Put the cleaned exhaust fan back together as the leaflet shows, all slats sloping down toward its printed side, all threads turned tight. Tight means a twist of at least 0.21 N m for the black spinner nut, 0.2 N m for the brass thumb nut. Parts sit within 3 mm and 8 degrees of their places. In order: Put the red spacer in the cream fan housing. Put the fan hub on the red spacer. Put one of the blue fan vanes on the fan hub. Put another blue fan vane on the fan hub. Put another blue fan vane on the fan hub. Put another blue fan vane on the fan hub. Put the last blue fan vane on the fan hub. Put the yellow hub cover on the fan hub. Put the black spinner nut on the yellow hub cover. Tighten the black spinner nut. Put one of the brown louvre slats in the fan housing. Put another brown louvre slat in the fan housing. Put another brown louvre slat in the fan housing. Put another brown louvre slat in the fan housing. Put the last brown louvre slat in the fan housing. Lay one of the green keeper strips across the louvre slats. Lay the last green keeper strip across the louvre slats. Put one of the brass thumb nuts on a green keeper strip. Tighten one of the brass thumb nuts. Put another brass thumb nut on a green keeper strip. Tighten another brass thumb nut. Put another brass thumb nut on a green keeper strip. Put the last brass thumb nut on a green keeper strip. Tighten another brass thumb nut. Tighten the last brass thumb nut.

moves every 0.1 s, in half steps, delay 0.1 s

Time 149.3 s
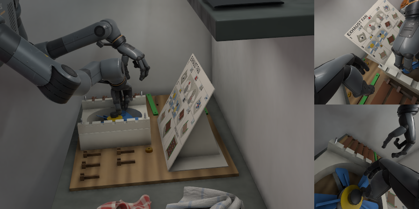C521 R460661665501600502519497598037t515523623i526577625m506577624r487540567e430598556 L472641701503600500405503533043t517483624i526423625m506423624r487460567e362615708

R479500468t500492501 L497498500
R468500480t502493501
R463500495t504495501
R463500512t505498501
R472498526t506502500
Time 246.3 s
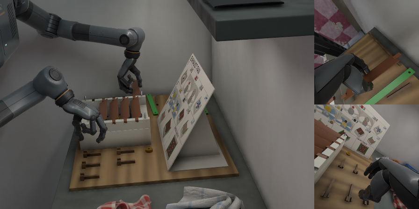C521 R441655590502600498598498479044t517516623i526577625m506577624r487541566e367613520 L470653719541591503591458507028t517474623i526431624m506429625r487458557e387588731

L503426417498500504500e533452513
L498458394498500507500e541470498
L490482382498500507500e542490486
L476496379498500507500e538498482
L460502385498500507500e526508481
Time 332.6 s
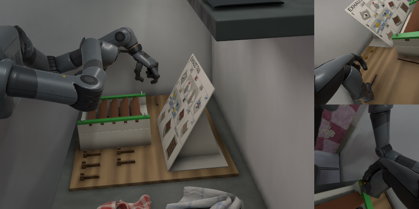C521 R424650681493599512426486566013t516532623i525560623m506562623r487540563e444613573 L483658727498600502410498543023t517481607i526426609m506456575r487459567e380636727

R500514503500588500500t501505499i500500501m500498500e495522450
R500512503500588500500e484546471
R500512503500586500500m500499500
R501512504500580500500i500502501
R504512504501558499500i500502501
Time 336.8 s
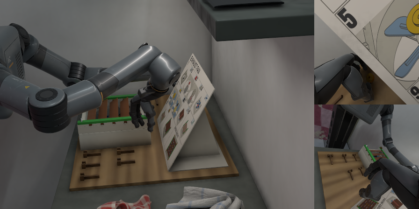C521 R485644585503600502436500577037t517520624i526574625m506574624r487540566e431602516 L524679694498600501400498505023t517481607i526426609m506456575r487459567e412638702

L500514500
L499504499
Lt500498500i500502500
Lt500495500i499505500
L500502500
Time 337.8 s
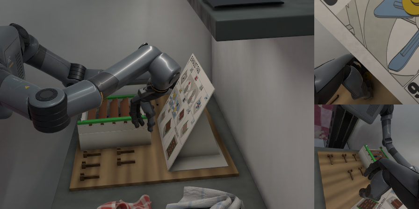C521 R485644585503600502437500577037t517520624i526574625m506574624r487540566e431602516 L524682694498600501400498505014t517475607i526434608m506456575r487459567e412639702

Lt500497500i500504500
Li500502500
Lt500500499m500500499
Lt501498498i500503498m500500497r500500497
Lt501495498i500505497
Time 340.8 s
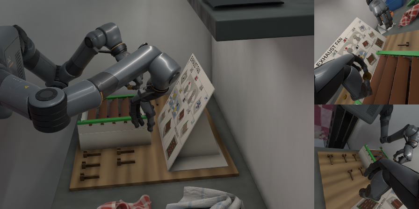C521 R485644585503600502436500577037t517520624i526574625m506574624r487540566e431602516 L471640658498600502416498555009t517472607i525437608m506455564r486458557e394644714

L546522393
L545546407
L536554432
L523548460
L511528482
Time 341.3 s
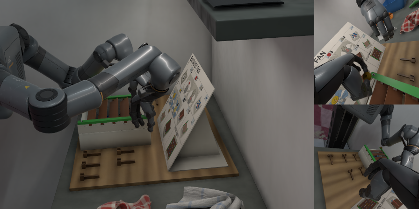C521 R485644585503600502437500577037t517520624i526574625m506574624r487540566e431602516 L483647631498600502417497555009t517472607i525437608m506455564r486458557e409642701

hold
hold
L501500501
hold
hold
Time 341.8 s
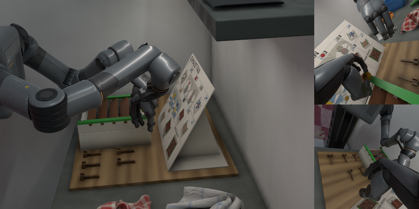C521 R485644585503600502436500577037t517520624i526574625m506574624r487540566e431602516 L484651629498600501417498555009t517472607i525437608m506455564r486458557e409643699

hold
L499502501
L499504501499498501500
L499508501
L499512501
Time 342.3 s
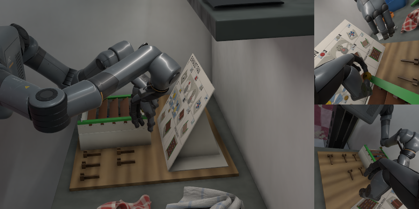C521 R485644585503600502436500577037t517520624i526574625m506574624r487540566e431602516 L484652629498600501416498554009t517472607i525437608m506455564r486458557e408644699

L500514500
L499512499
L499512499
L499512499
L500508500
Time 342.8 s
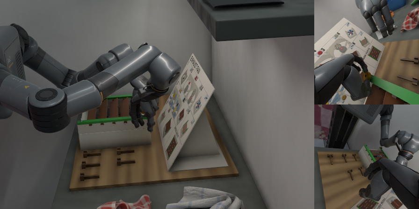C521 R485644585503600502436500577037t517520624i526574625m506574624r487540566e431602516 L484654629498600501416498554009t517472607i525438608m506455564r486458557e407644699

hold
hold
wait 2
L500502500
hold
L499502499
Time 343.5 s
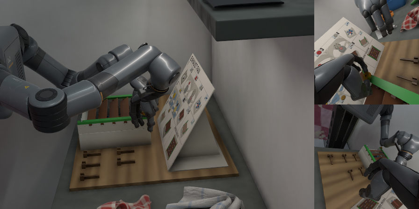C521 R485644585503600502437500577037t517520624i526574625m506574624r487540566e431602516 L484654629498600501416498554009t517472607i525438608m506455564r486458557e407645699

Lt501496499i500504499
L500502500t500499500i500502500
Lt500501500i500499500
Lt500502500
Lt500502500i500498500
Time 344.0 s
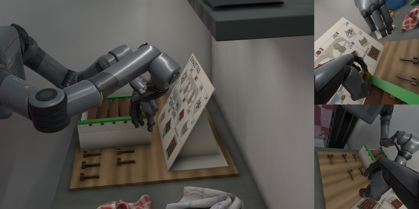C521 R485644585503600502436500577037t517520624i526574625m506574624r487540566e431602516 L484655629498600501416498554010t517473607i525437609m506455564r486458557e407645699

Lt500503500i500498500
Lt500506501i501493500m500500502r500501501
Lt500510500i501489500m500501505r500501505
Lt500507500m500502507r500501505
Lm500501507r500501505
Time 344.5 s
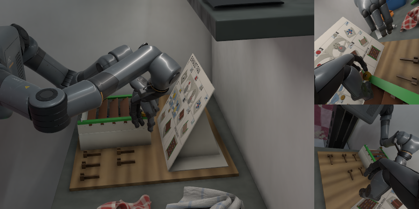C521 R485644585503600502436500577037t517520624i526574625m506574624r487540566e431602516 L484655629498600501416498554020t517479608i526430609m506455566r487458558e407645699

Lm500500506r500501505
Lr500501505
hold
Lm500500501
hold
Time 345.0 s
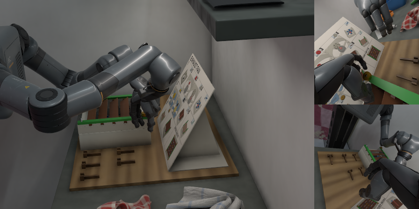C521 R485644585503600502436500577037t517520624i526574625m506574624r487540566e431602516 L484655629498600501416498554026t517483608i527424609m506456575r487460567e407645699

hold
L500498500
L500492500
L500484503
L501472516
R500500503 L500466535t501498500i500502500
R499498525 L502474568
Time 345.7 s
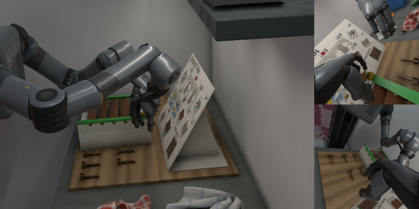C521 R485644585503600502437500577037t517520624i526574625m506574624r487540566e431602516 L484649633498600501416498554026t517483608i527425609m506456575r487460567e408643701

R499494552500498500500 L504490599t500498500
R499490582500496500500 L507500618i500501500
R497490603500496500500 L511504625t500496499i500503499m500500498r500500498
R495492613500496500500 L515504627t500499500i500501500m500500501r500499500
R496494612500496500500e538494574 L517504625t500501500m500500501r500500501
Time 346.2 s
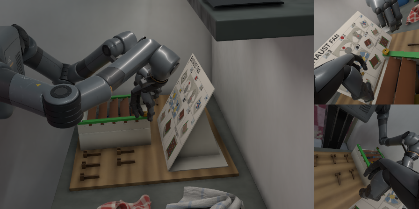C521 R484642605503600502434500576037t517520624i526574625m506574624r487540566e438603525 L486649660498600500416498554021t517479607i526428608m506456574r487460566e400641712

R497500603 L518506624i500499501r500500501
R497508592501498499500 L520508623t500501500e482486525
R498522564501498499500 L521512619503498500500
R499532531 L524518613504492499500
R498522510 L528526607506472495500
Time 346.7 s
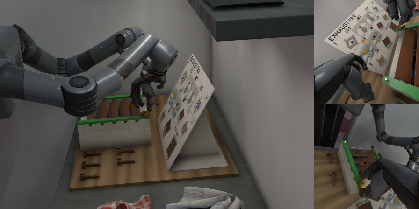C521 R483645629502600502433500574037t517520624i526574625m506574624r487540566e445604544 L492651694498600501415498553022t517481607i526427609m506456575r487460567e393637721

L526536606509452492500
L528544607513444491500
L532548606516444491500
L536554605515444492500
L539556602516442494500
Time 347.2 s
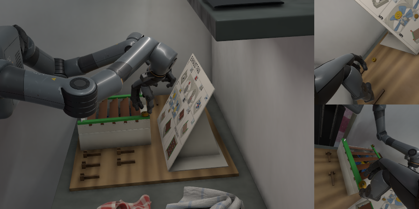C521 R483647629503600502433500574037t517520624i526574625m506574624r487540566e445605545 L500662724502599510401500512022t517481607i526427609m506456575r487460567e389638722

L541554601517442495500
L541550593517446495500
R500500500 L535540574514456498500
L526528549510470499500
L514514525507484499500
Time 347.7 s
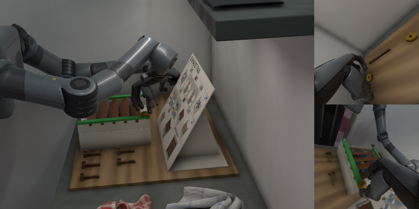C521 R483647629503600502433500574037t517520624i526574625m506574624r487540566e445605545 L510675749496597522406504465022t517481607i526427609m506456575r487460567e399638716

hold
hold
hold
hold
hold
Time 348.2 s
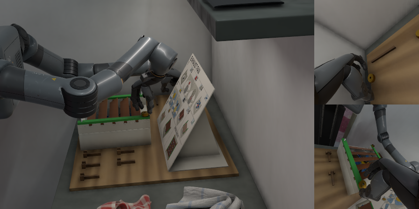C521 R483647629503600502433500574037t517520624i526574625m506574624r487540566e445605545 L511676751495597524408505462022t517481607i526427609m506456575r487460567e402637715

hold
hold
R499508501499498501500 L500512503502500496500
R497514506 L500524506503500494500
R497514508 L500528508
R495510507 L500524508t500498500i500503500
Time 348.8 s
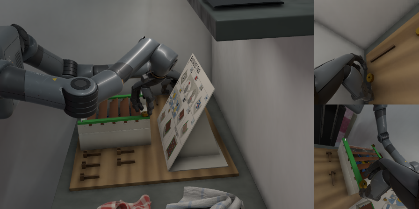C521 R483648630502600502432500573037t517520624i526574625m506574624r487540566e445606546 L511679751497597525408507462022t517481607i526427609m506456575r487460567e401638714

R494506505 L498514504t500495500i500505500
R490502504
R480500499 Li499505500
R472500496499500501500 Li499505500
R467500506 Lt500498500i499505500
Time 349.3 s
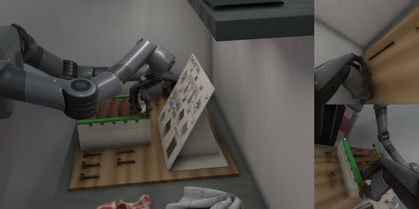C521 R480650630502600501432500573041t515516624i526574625m506574624r487540566e444607544 L511682752497597525408508462016t517477607i526433609m506456575r487460567e401638714

R468500518500500500500t502506499 Lt500497500i499505500
R479500530t501507499 Lt500496500i499505500
R493498536t499508499 Lt501496500i500501500
R510498534t498506499 Lt501499500i500502499m500500499
R524500527t496503499 Lt501497499i500504498m500500497r500500498
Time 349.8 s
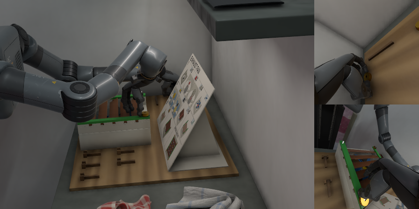C521 R474650635502600501432501574037t520520623i526574625m506574624r487540566e444608546 L511682752498597525408508462010t517474608i525438610m506456575r487460567e401638714

R532500514t498500500 Lt501496498i500506497r500500497
R534500499 Lm500500497r500500497
R529498484t500497501 Lt500495498i499507497m500500497r500500497
R521500473t500495501e501492489 Lm500500497r500500497
R504500466t501495501e497494473 Lm500500497r500500497
